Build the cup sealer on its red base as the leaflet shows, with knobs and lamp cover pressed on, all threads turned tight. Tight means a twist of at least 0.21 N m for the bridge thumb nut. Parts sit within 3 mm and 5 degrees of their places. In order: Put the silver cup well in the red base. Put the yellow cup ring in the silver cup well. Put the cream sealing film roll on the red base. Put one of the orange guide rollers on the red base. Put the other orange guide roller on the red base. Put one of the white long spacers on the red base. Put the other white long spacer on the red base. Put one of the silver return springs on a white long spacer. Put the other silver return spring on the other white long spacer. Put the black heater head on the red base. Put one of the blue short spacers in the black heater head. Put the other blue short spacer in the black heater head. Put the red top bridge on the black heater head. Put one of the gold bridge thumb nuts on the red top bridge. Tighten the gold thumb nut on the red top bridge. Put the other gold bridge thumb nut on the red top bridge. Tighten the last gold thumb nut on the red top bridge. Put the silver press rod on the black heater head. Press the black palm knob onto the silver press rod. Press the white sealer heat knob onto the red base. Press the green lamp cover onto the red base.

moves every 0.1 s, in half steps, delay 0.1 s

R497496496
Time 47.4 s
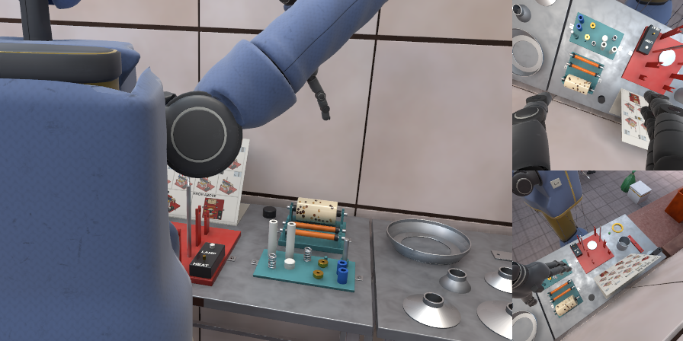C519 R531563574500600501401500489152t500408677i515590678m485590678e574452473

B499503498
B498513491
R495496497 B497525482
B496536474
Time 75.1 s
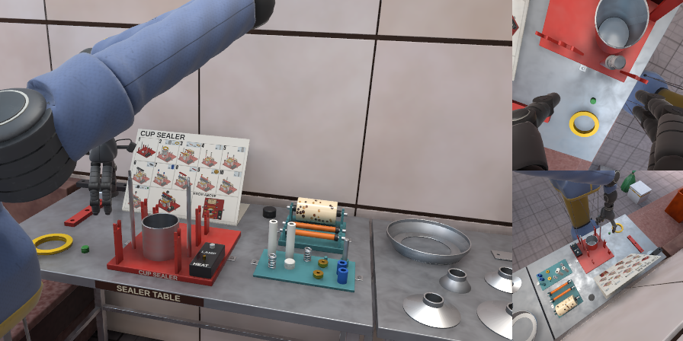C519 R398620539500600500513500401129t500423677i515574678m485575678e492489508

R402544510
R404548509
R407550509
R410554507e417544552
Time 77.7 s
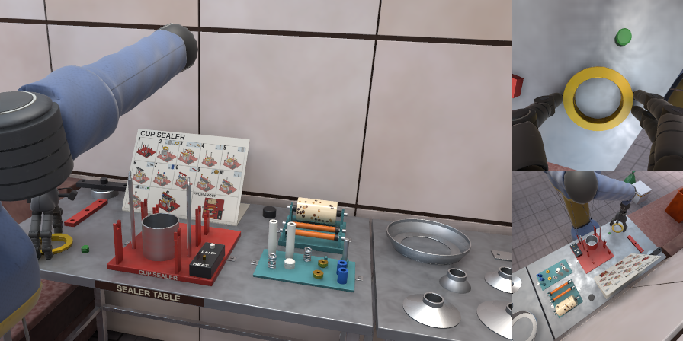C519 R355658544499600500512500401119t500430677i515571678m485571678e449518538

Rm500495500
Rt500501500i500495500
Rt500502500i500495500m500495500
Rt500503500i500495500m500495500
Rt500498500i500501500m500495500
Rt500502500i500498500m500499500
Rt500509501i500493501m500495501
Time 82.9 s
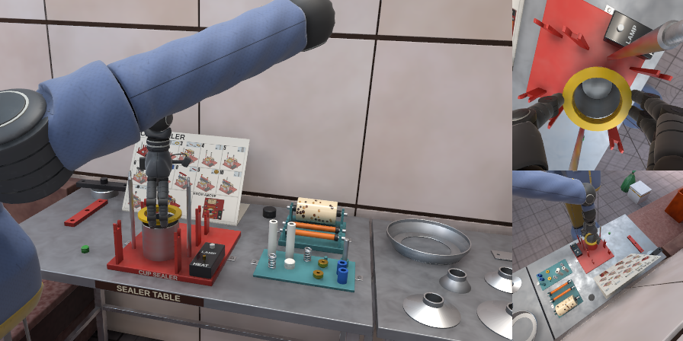C519 R439627535499600500512500401110t500432677i515564678m485564678e523497482

R497512499
R497510499
R499506498
R498502497
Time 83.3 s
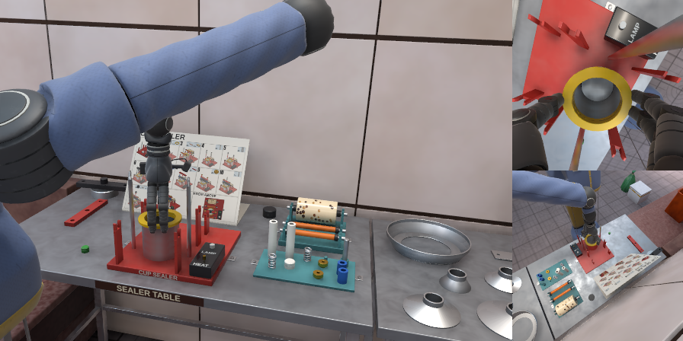C519 R439630535500600500512500401110t500432677i515564678m485564678e523500483

R496498498
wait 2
Rt500513501i500490501m500491501
Rt500504500i500497500m500497500
Rt500499500i500501500m500501500
R499494498t500498500i500502500m500502500
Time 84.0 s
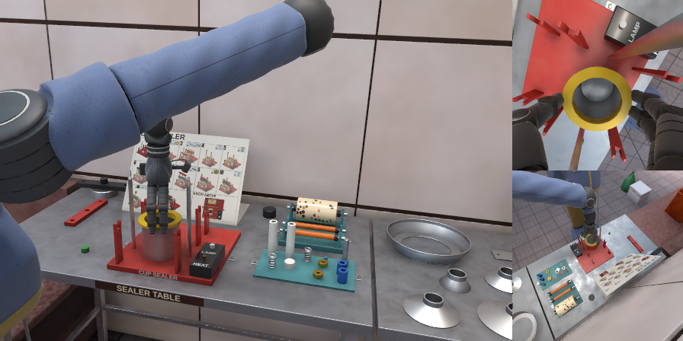C519 R439631535499600500512500401111t500431676i515565678m485565678e523500483

R499474498t500497500i500503500m500503500
R497456499t500496500i500504500m500504500
R496466498t500493500i500509500m500509500e503482486
Rt500495500i500507500
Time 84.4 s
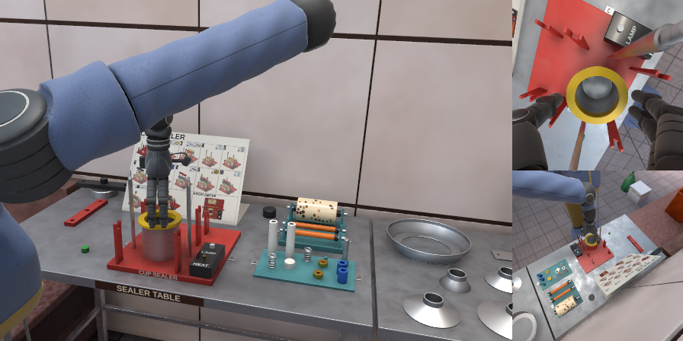C519 R439625535499600501512501401121t500426676i515570678m485569678e523496481

R497498499500500500500m500505500
hold
R499494498t500510500i500496500m500496500
R499472498t500515500i500488500m500489500
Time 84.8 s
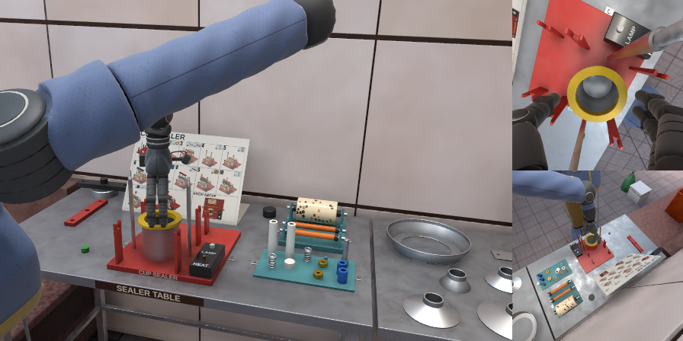C519 R439625535499600501512501401128t500423676i515574678m485574678e523496481

R497446499t500513500m500489500
R497420499500502500500i500488500m500488500e501458468
R498402501500504500500t500503500i500488500m500488500
R505394504500506500500t500503500i500495500
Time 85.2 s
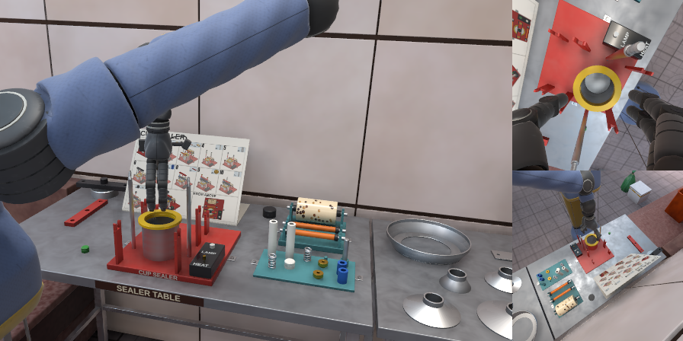C519 R439611535499600501511501401101t500437677i515561678m485562678e523490477

R515396509500506500500t500505500i500495500m500495500e502460458
R531404516499506498500t500500501i500499500m500499500e504462457
R547416522499508498500t500505501i500491500m500493500e504466457
R565440532499508498500t500501500i500498500m500499500e498458456
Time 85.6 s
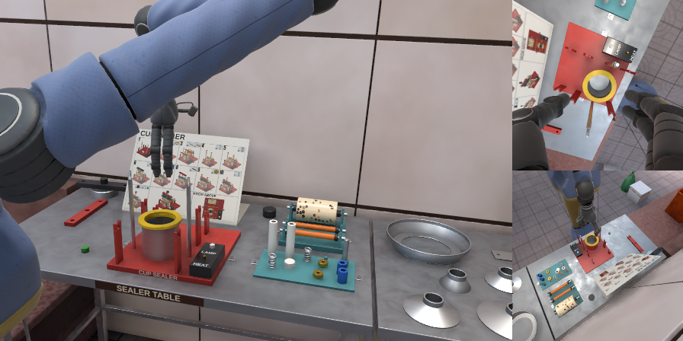C519 R444590537499600501506501400093t500440677i515555678m485555678e523480467

R580464542499506498500t500504499e503470463
R587488545500506500500t500503499i500499500m500498500e512502478
R589510543500508500500t500514499i500489499m500489499e519522488
R589526541501508497500t500501500i500501500m500501500e518528498
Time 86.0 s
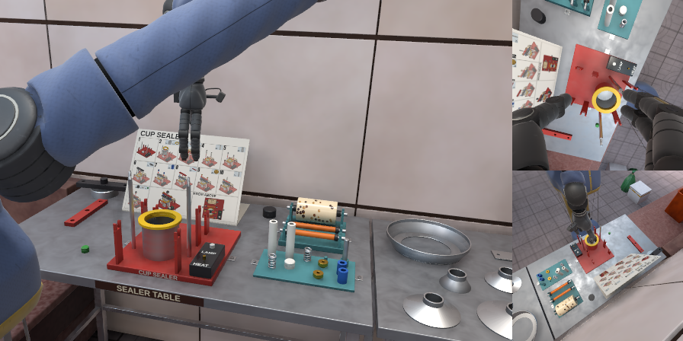C519 R462584547498600500501500400085t500444676i515552678m485552678e525475459

R587532540501506497500e517530504
R585534541501506497500e516532507
R584538539501508497500e514532510
R584538539501508497500e510530512
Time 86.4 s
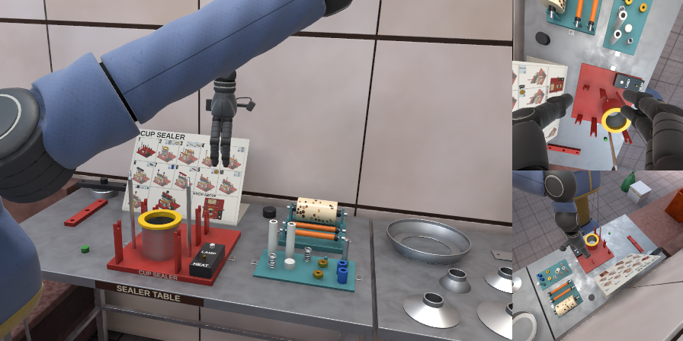C519 R482591556498600500496500400085t500445677i515553678m485553678e528481459

R585538541502506496500e512536516
R585540541502506496500e514544519
R585538541502508499500
R584538539502508499500
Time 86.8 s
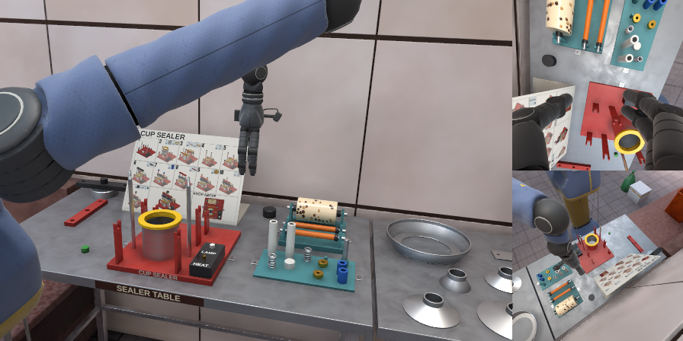C519 R502600566499600500491500400085t500445677i515553678m485553678e530488463

R584538539501506497500
R582538540502506496500
R583538542502506496500
R585540541501506497500e487532543
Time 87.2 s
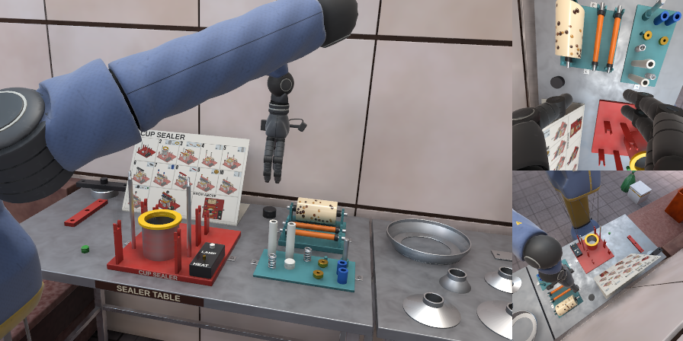C519 R523609577499600500485500401086t500445677i515553678m485553678e530496470

R585540541501508497500e483532548
R583538542503508498500e488544548
R582540540502506496500e488558552
R581546539501504497500
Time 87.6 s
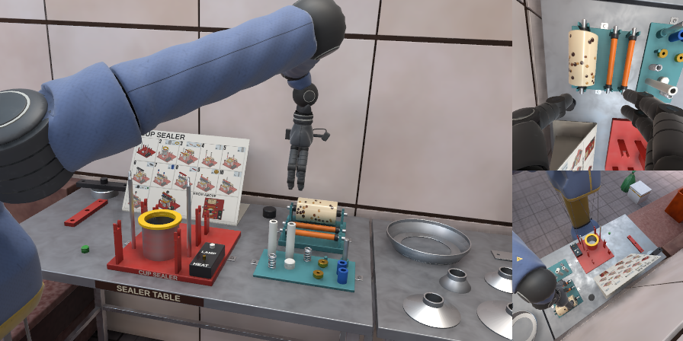C519 R540617585498600500480500402086t500445677i515553678m485553678e527501477

R576546538501504497500e478572563
R554538525e485564547
R527530513
R509514506
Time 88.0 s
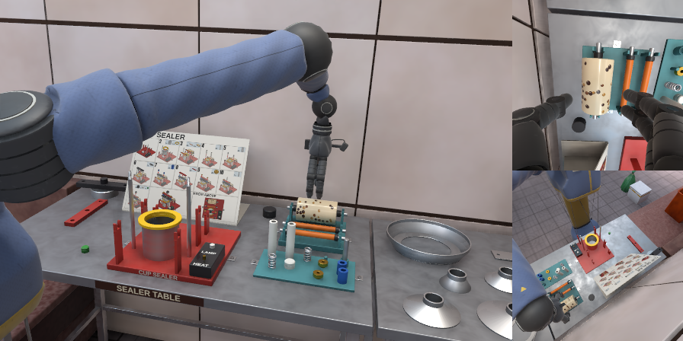C519 R555626592499600499478499402086t500445677i515553678m485553678e524513488

R500502500
R496496498502500499500
hold
R498502497
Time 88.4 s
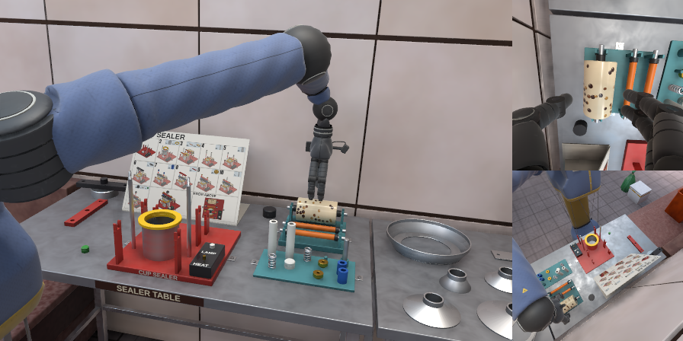C519 R556628593499600500478500402086t500445677i515553678m485553678e523515489

R501524494
R502546492502500499500
R500558493e511558503
R500558496e507562507
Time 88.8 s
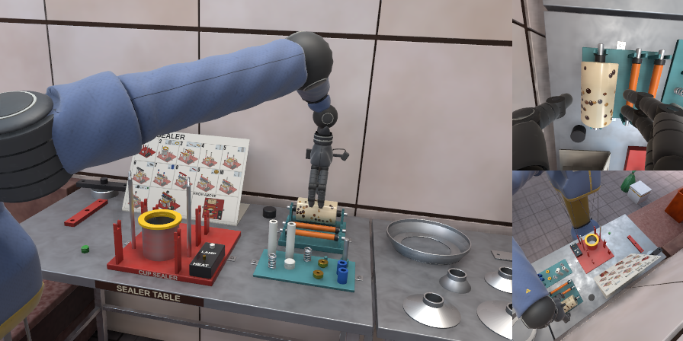C519 R556637592500600501478501402086t500445677i515553678m485553678e526521489

R498548497
R496530498
R496512498
hold
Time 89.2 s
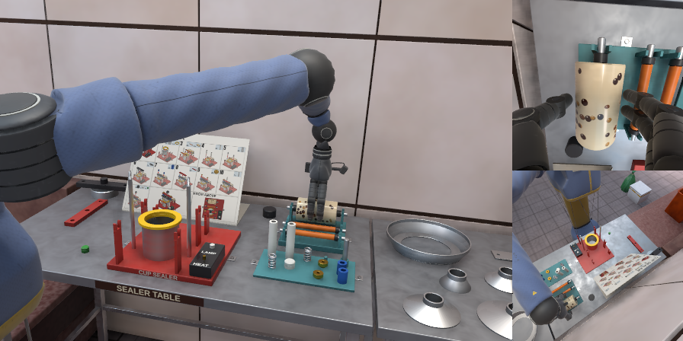C519 R556645592500600501478501402086t500445677i515553678m485553678e526526489

hold
hold
Rt500504500i500496500m500496500
Rt500505500i500495500m500495500
Rt500505500
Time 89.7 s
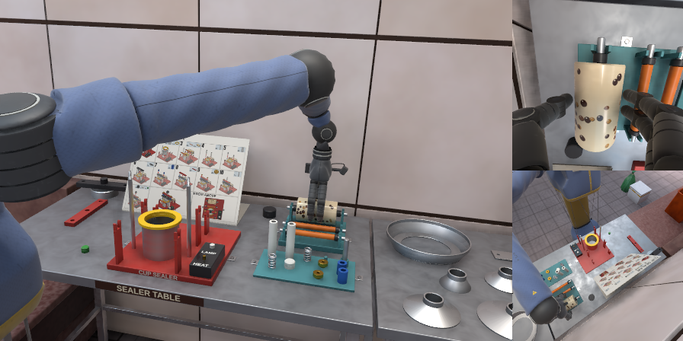C519 R557645592500600501478501402083t500447677i515552678m485552678e526526489

Rt500505500i500495500m500495500
Rt500505500i500495500m500495500
Rt500505500i500495500m500495500
Rt500499500i500495500m500495500
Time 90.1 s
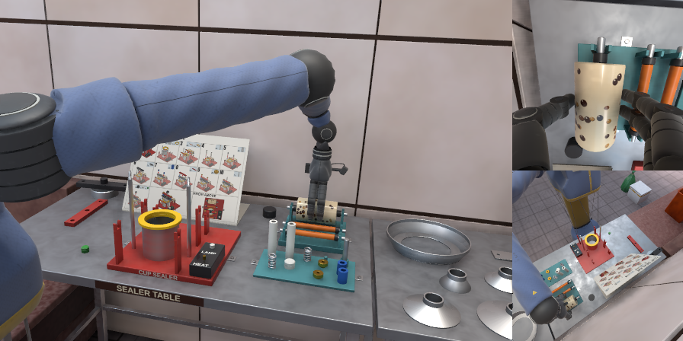C519 R556645592500600501478501402072t500452677i515546678m485546678e526526489

Rt500503500i500498500m500498500
Rt500510499i500494499m500494499
Rt500516497i500490498m500490498
R497494499t500516497i500489498m500489498
R496482498t500517497i500487498m500488498
R496462498m500487498
R488428496
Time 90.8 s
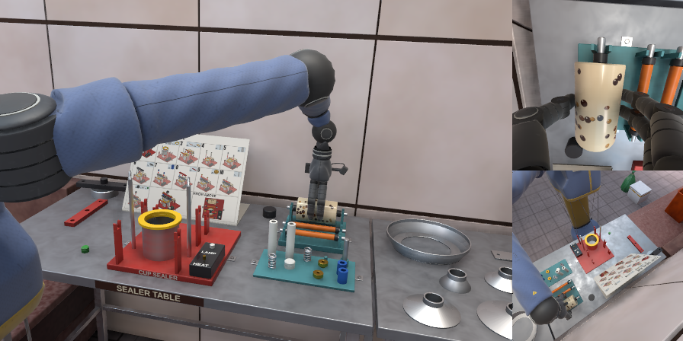C519 R556645592500600501478501402069t500454676i515545678m485545678e526526489

R473402495
R449410490
R425432486
R409456484e503476486
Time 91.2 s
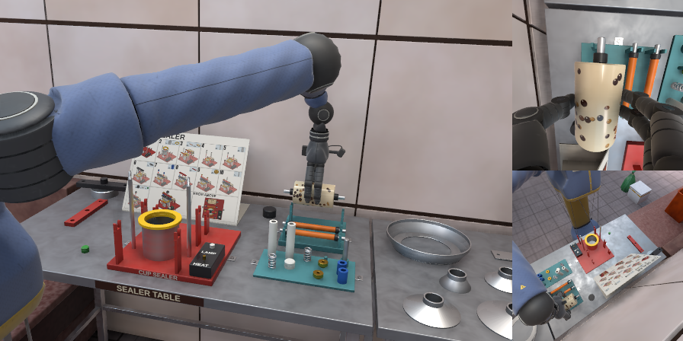C519 R551628591500600501478501402069t500454676i515545678m485545678e528517484

R404470482e503482489
R400482480e501490494
R398488481e501496497
R398492481e499500503
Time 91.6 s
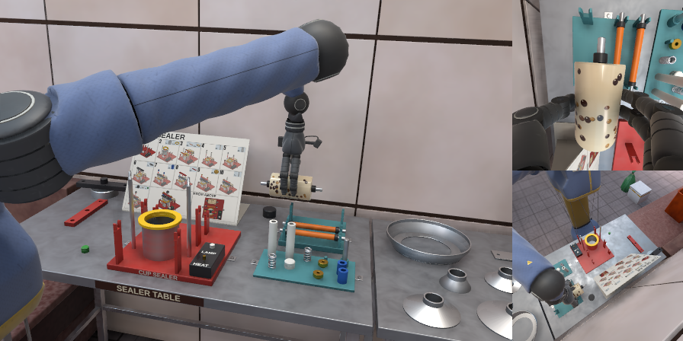C519 R531622587501600501478501402069t500454676i515545678m485545678e530511479

R400496480e497502507
R400498480e497504507
R398498481e493504511
R398496481e491502515
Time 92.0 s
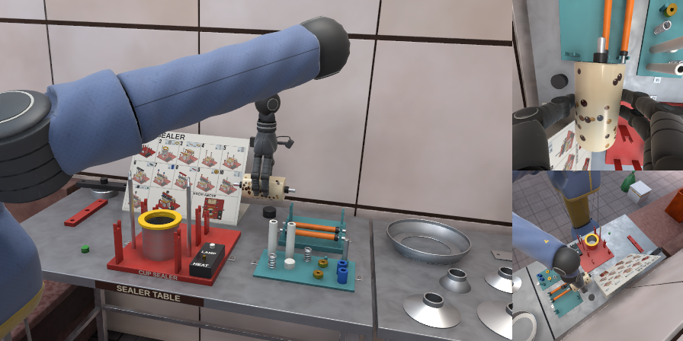C519 R506623582501600501478501402069t500454676i515545678m485545678e530510478

R398496481e488502519
R400498480e486504523
R400500480e482504528
R401500482e480504529
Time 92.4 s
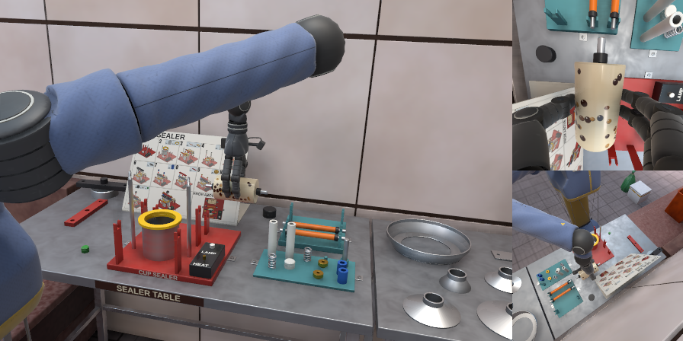C519 R487624579500600501478501402069t500454676i515545678m485545678e528510481

R401502482e473488531
R400506480e466478536
R403510481e467488537
R406522481e471508540
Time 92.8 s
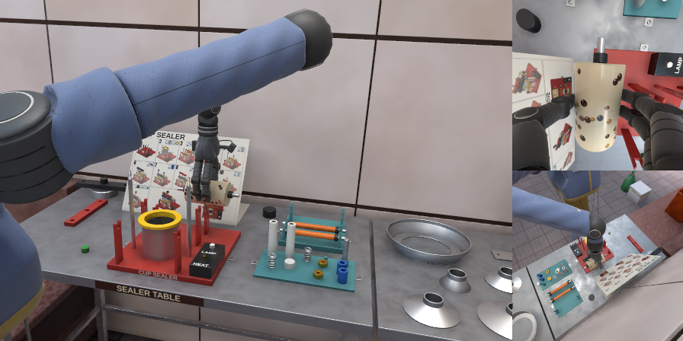C519 R462626574501600501478501402069t500454676i515545678m485545678e520506490

R417532484e472522541
R444532490e481524531
R472524494e492522517
R492510495e499514506
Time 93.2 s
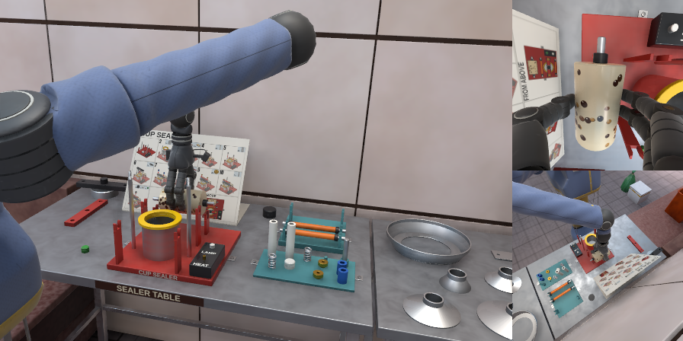C519 R448633571500600501478501402069t500454676i515545678m485545678e516509496

R498500497500500500500
hold
R497492499
hold
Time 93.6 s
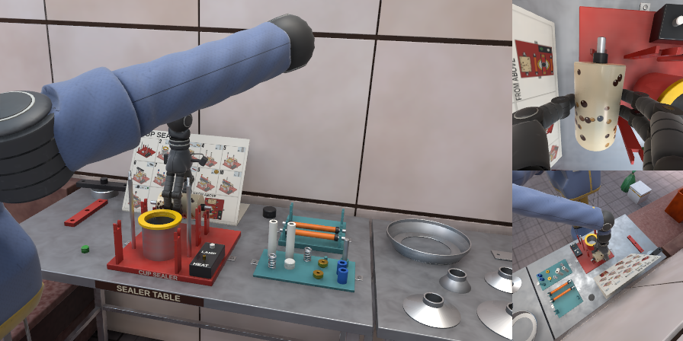C519 R447635571500600501478501402069t500454676i515545678m485545678e515510497

hold
R498492501502500503500
R498494504503500508500
R499502503
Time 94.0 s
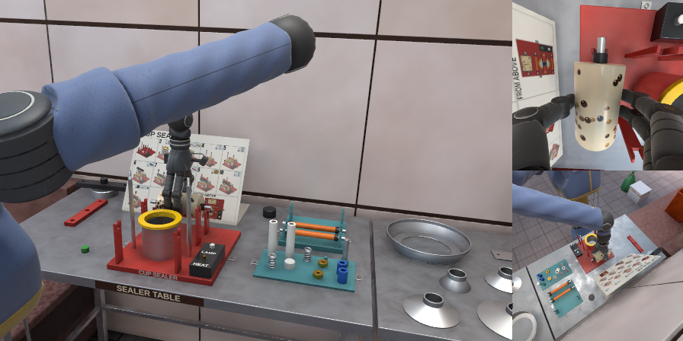C519 R447635572498600501478501402069t500454676i515545678m485545678e516510496

R498512501
R496518498
R496520498
R499518498
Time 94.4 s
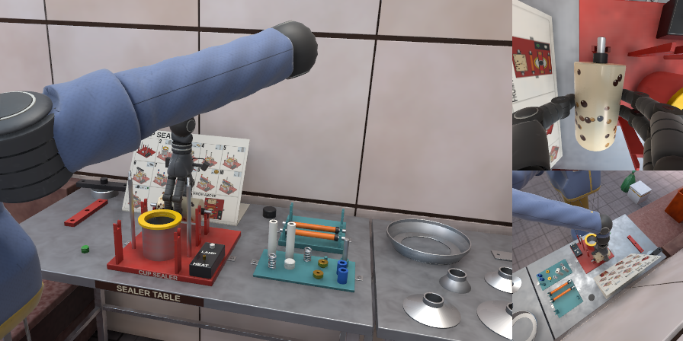C519 R447639572497600501478501402069t500454676i515545678m485545678e517513496

R499512498
R498504497
hold
R497494499
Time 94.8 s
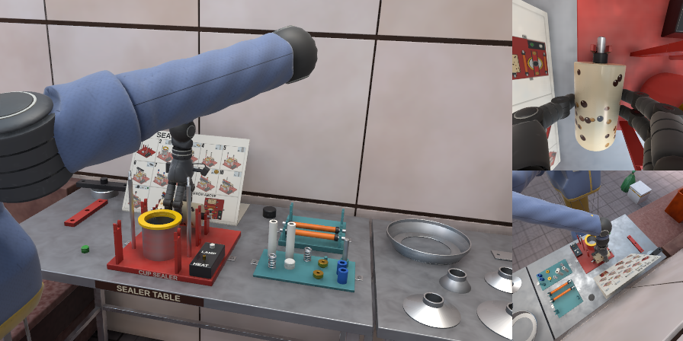C519 R447643572497600502478501402069t500454676i515545678m485545678e518515496

hold
R497498499t500512498i500490499m500491499
Rt500504500i500497500m500497500
Rt500499500i500501500m500501500
Rt500498500i500502500m500502500
R499494498t500497500i500503500m500503500
R499470498t500496500i500504500m500504500
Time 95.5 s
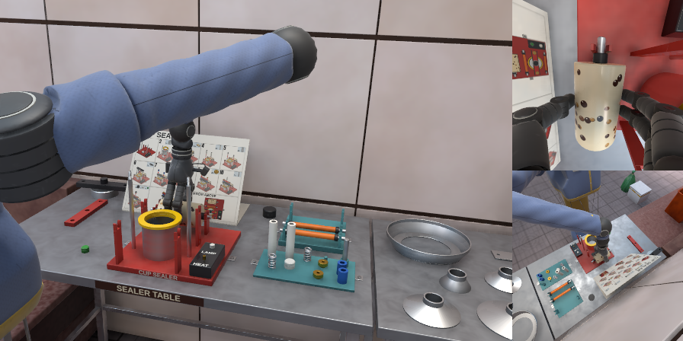C519 R447643572497600502478501402073t500451676i515547678m485547678e517516497

R497442499t500493500i500506500m500506500e499470491
R496430498t500495500e496464490
R496434498e498468489
R497460499
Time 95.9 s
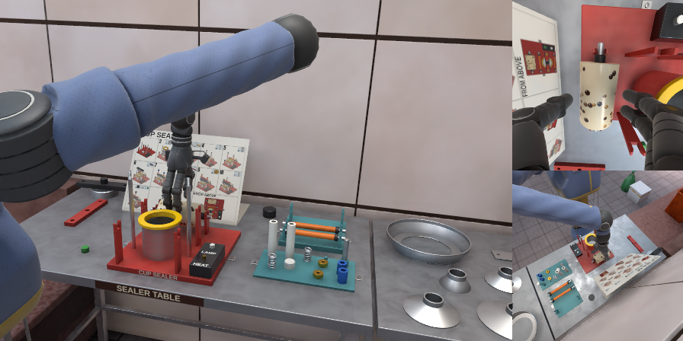C519 R447631572497600502478501402084t500445677i515552678m485552678e518510494

hold
hold
hold
R511476495t500504500i500496500m500496500
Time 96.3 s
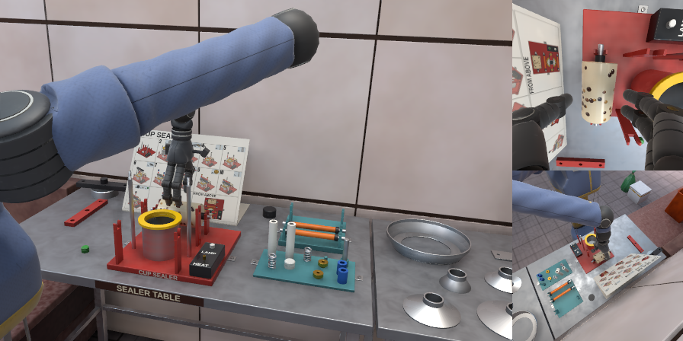C519 R447628572497600502478501402085t500445677i515553678m485553678e517507493

R529458494t500512500i500488500m500488500
R557460490t500512500i500488500m500488500
R585470489t500512500i500488500m500488500e535490450
R599480488499500498500t500512500i500488500m500488500
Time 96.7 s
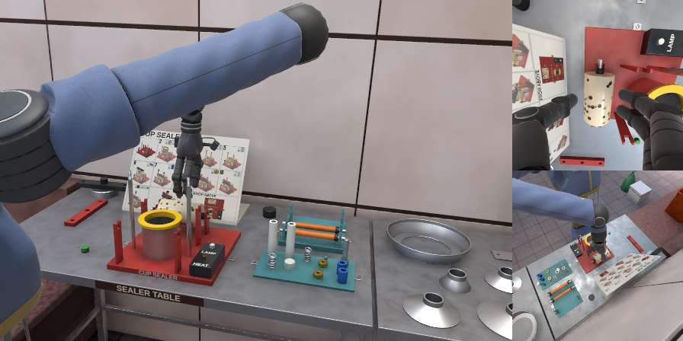C519 R457621571497600502478501402065t500456677i515543678m485543678e521505488

R599490485t500512500i500488500m500488500
R599496488t500512500i500488500m500488500
R599498488t500504500i500497500m500497500
R599500485t500509498i500493499m500493499e527510460
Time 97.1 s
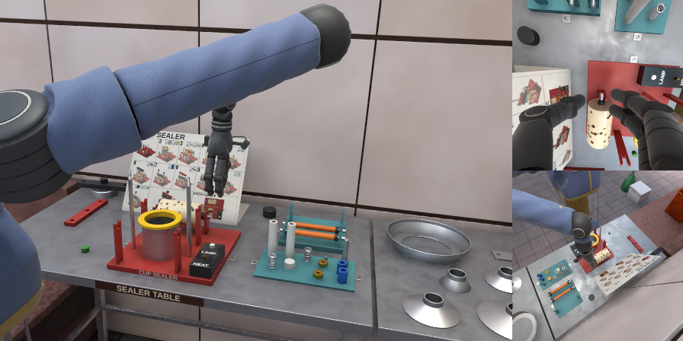C519 R479620568497600501478501402038t500469677i515530678m485530678e530505476

R599502485500500496500t500503500i500497500m500497500e523504462
R599502488t500505500i500495500m500495500e521508466
R597504486t500503499i500497499m500497499e521512466
R599510485t500516494i500487496m500487496
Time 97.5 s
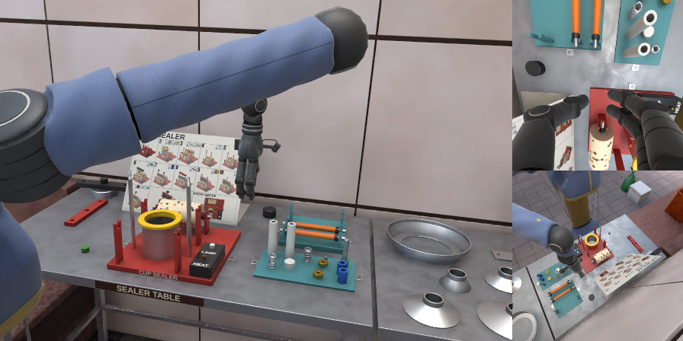C519 R502621566498600501478501402029t500474676i515526678m485526678e536506466

R599514488t500504499i500497499m500497499
R596522487t500511497i500491498m500491498
R589532487500500496500t500491504i500505503m500505503
R578550489e508526497
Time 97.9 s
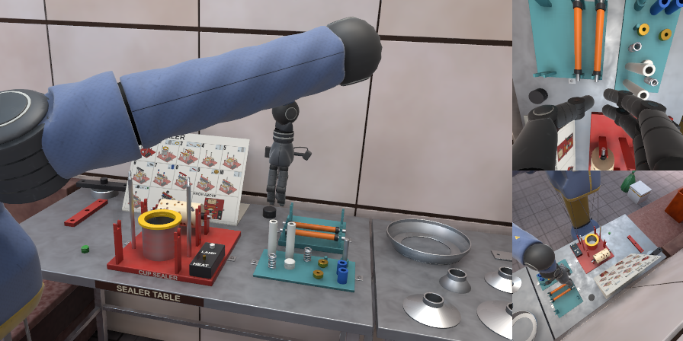C519 R525626563498600501478500402011t500484673i515518676m485518676e541510459

R563562491t500491503i500506502m500506502e506532506
R536554494e504530507
R514538496e503524508
R501516497e500512507
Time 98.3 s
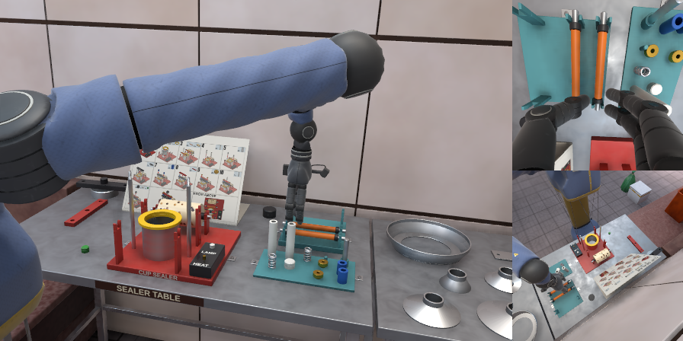C519 R537639562499600500478500402025t500475676i515523678m485523678e542516458

hold
hold
hold
R498512497
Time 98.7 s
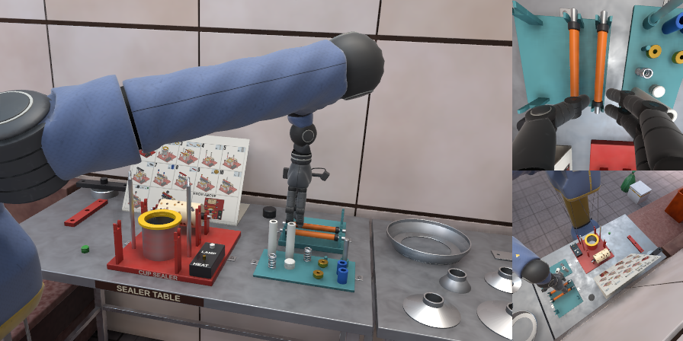C519 R537640562500600501478501402026t500475676i515524678m485524678e542517458

R500526496
R500532496e504536510
R497530499e506544506
R496526498
